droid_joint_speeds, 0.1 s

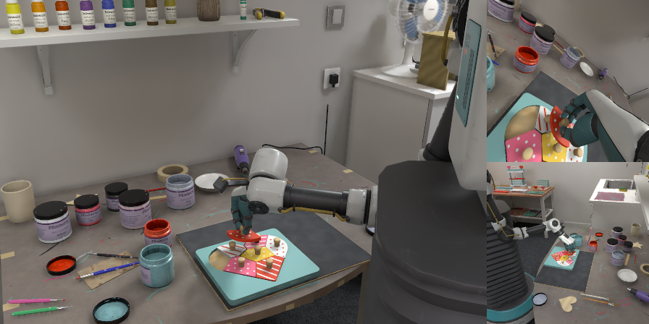R joints 5 7 87 -24 -68 57, 448 -354 89, 0 0 -100, 62 -78 0, 11, tips 14 34 124, 23 60 126, 6 60 126, -10 40 63, -22 39 57. Torso joints 349. Base. Camera 179 563 675, 26 -88 -40, -96 -28 -1

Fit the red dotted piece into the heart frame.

[0.30, -0.24, -0.38, -0.49, -0.32, 0.70, 1.00, 0.010, -0.002, 0.009, 0.000, 0.000, 0.000, 0.000, 0.000, 0.000, 0.000, 0.000, 0.000, 0.000, 0.000, 0.000, 0.000, 0.000, 0.000, 0.00]
